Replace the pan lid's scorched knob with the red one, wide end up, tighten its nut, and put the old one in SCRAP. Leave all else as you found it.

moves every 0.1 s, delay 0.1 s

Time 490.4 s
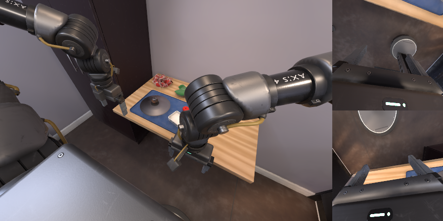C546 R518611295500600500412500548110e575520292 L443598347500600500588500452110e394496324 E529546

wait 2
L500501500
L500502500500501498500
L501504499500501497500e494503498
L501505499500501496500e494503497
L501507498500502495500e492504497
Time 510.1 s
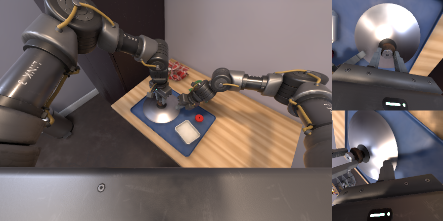C558 R515652349448585512585550517000e606576320 L492641354500600500442500581035e447534332 E500558

L500500501500555500500
L500501500500555500500e501500500
L500501500500555500500e500501500
L500501501499553500500e500501500
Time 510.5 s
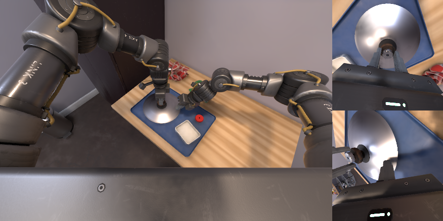C558 R515652349448585512585550517000e606576320 L493641353500600500518500598035e446535332 E500558

L499500501499544500500e500501500
L500500501500531500465e500501500
L500501501500507500500
L500500501500484500500
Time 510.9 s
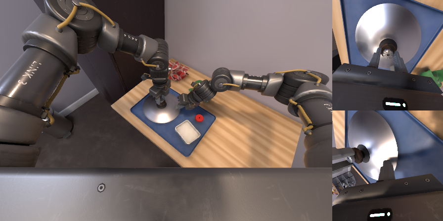C558 R515651349448585512585550517000e607575320 L492640354500600500567500574034e446535332 E500558

L499501500500464500500
L499500500500452500500
L499500500500447500500
L499500500500446500500
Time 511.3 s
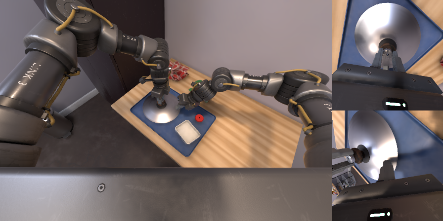C558 R515651349448585512585550517000e606575320 L493640353500600500519500598026e444539333 E500558

L499500500500446500500
L499500500500446500500
L500500501500447500500
L500500501500447500500
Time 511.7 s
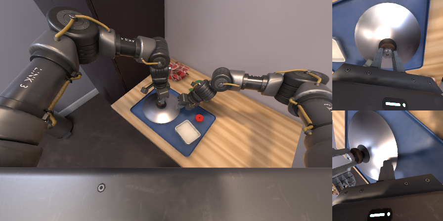C558 R515651349448585512585550517000e606575320 L492640353500600500444500583026e441545334 E500558

L500500501500448500500e498504501
L499500501500447500500e499499500
Re499503499 L499500501500447500500e500497500
R501506499 L499500501500447500500e499500500
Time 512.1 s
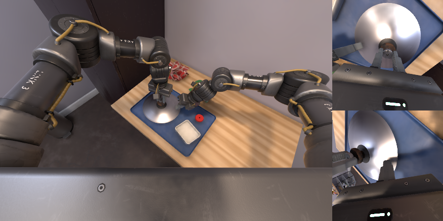C558 R514651349448585512585550517000e606575320 L493640354500600500402500521026e440546334 E500558

L499500501500447500500e499499501
L499500501500446500500e499500501
L499500501500447500500e499499501
L499500501500447500500e499500501
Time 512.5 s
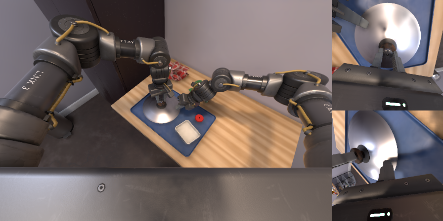C558 R515652349448584512585550517000e606576320 L493640353500600500416500446026e440547334 E500558

L499500501500447500500e499499501
L499500501500447500500e500498500
Re499503500 L499500501500446500500e500499500
L499500501500447500500e500498500
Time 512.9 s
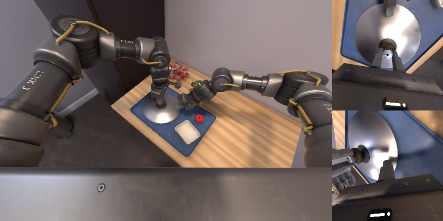C558 R515652349448584512585550517000e606576320 L493640354500600500478500403026e440547334 E500558

L499500501500447500500e499499501
Re499502500 L499500501500447500500e499499500
L499500501500446500500e499501500
Re498501501 L499500501500447500500e500499500
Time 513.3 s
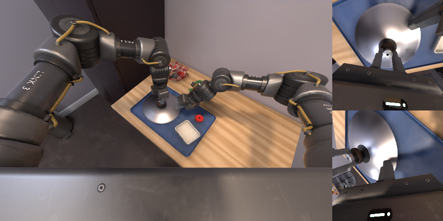C558 R515652349448584512585550517000e606576320 L493640354500600500553500415026e440547334 E500558

Re499500501 L499500500500447500500e500500500
L499500500500449500500
L499500500500458500500
L499500500500469500500
